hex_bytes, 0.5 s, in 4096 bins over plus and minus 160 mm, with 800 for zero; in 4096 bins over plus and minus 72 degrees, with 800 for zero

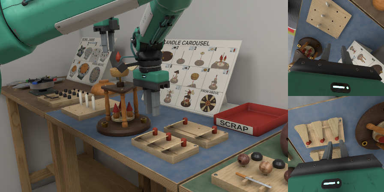R 10 264 863, 0 100 0, -62 0 78, 22. L -151 111 1253, 0 100 0, 52 0 86, 32. Base. Camera 362, -1 24 97, 100 6 0

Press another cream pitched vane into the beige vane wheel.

80480489F800800800CDC7FD7FE7FE800800800B69800800800
